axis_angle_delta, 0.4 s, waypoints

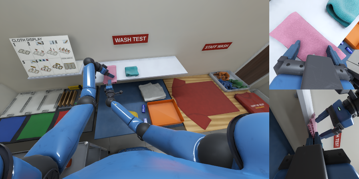R 682 156 1165, 99 10 -4, 4 0 100, 8. L 769 157 1184, 34 -47 -81, -82 -58 0, 94. Base. Head -6 52. Camera 104 -8 1761, 61 -7 -79, -11 -99 0

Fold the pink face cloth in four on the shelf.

right position: 0.0 0.0 0.1; rotation: 0.11 0.99 0.01 0.5; gripper: 0.0
left position: 0.0 0.5 1.7; rotation: 0.33 0.92 -0.20 0.4; gripper: 9.3
base: 0.0 0.0 0.0
head: 0.1 0.1
